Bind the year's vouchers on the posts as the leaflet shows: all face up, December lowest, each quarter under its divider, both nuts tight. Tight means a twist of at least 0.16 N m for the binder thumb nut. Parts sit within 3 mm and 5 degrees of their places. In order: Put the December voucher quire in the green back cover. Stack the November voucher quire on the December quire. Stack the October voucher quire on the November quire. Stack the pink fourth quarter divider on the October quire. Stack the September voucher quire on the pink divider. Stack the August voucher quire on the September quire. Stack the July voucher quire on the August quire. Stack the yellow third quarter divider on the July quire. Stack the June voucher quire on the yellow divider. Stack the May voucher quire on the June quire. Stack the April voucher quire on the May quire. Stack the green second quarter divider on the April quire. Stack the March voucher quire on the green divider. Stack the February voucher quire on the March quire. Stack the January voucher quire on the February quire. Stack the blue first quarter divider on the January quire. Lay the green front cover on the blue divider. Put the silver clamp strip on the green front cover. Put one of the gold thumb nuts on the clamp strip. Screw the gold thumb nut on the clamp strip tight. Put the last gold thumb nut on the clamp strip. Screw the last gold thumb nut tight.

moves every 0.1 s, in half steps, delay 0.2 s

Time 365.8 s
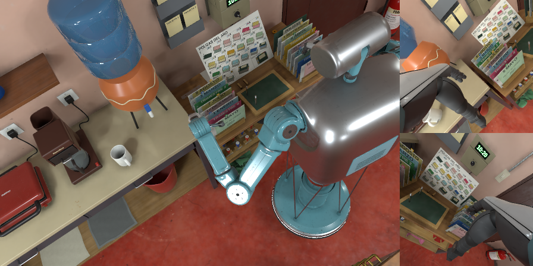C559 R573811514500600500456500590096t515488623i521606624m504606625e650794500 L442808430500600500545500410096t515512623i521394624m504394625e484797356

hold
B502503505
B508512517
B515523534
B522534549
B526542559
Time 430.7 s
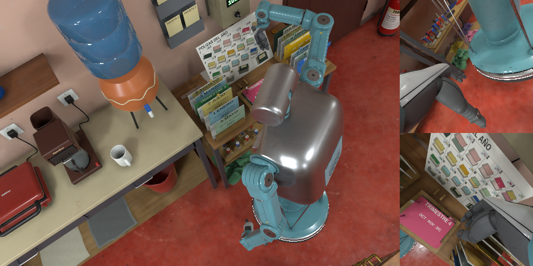C559 R525836565532581451455558568018t514529625i522564627m504561627e585789541 L486976351501599486508486401096t515512623i521394624m504394625e513861336

R557468577526500516500
R557470577526500516500
R557468577526500518500
R559468577528500518500e533516483
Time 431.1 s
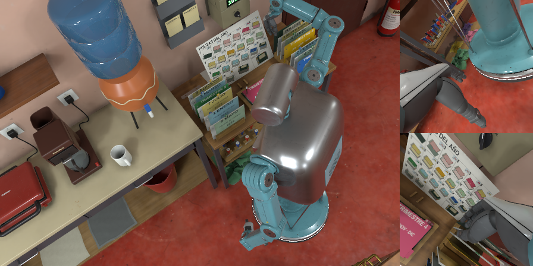C559 R537828582521592467449539577018t514529625i522564627m504561627e595791537 L486976351501599486508486401096t515512623i521394624m504394625e513861336

R563472575530500517500e530522481 Le502502496
R564480562530500519500e536526475
R562488544532500521500e547532466
R560502519532500521500e558548450
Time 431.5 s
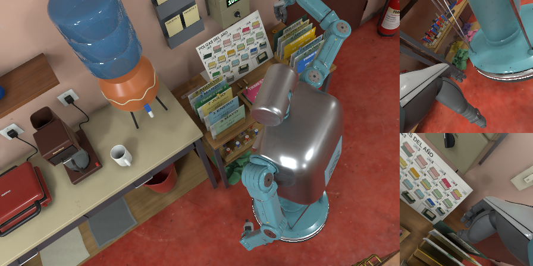C559 R550822598508599487446515583018t514529625i522564627m504561627e601795534 L486976351501599486508486401096t515512623i521394624m504394625e514861336

R554512495532500519500e563556438
R543516482526500516500
R530514481517500512500
R515508491509500507500
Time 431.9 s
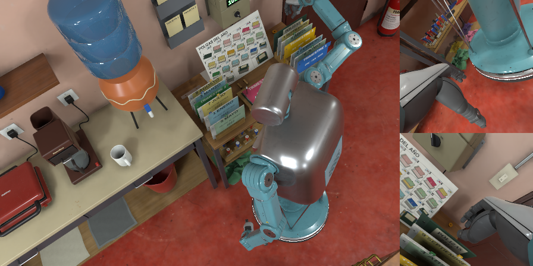C559 R561823602494599510445488583018t514529625i522564627m504561627e613804524 L486976351501599486508486401096t515512623i521394624m504394625e513861336

R504504498
hold
hold
R504518498504500502500t501504500i500494499m500497499
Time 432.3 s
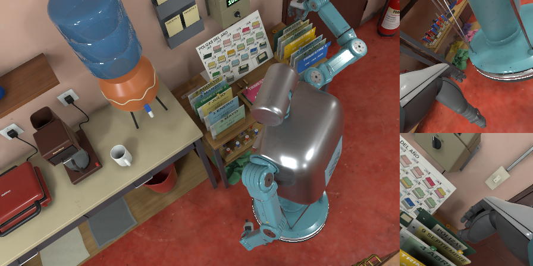C559 R564824600489598516446481582018t514529625i522564627m504561627e618809517 L486976351501599486508486401096t515512623i521394624m504394625e513861336

R505534493509500505500t501506500
R507542493509500507500t501504500i500495499
R505542493509500507500t500504499i499496498m500498499
R503542494509500505500t500502500i500500499m500500499e508532473
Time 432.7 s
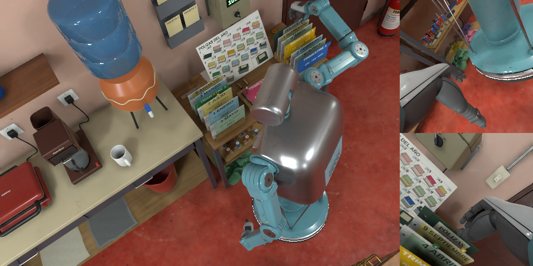C559 R565829600487597520447476581010t515533625i522559626m504558626e619811514 L486976351501599486508486401096t515512623i521394624m504394625e513861336

R505540493509500505500i500501500
R504534498
R502530498
R500528500
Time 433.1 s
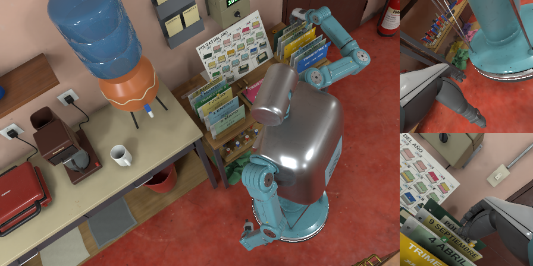C559 R566838599483595526448470580007t515536624i521558625m504558625e622817508 L486976351501599486508486401096t515512623i521394624m504394625e513861336

R500526500
R500522500
R500518500
R500516500
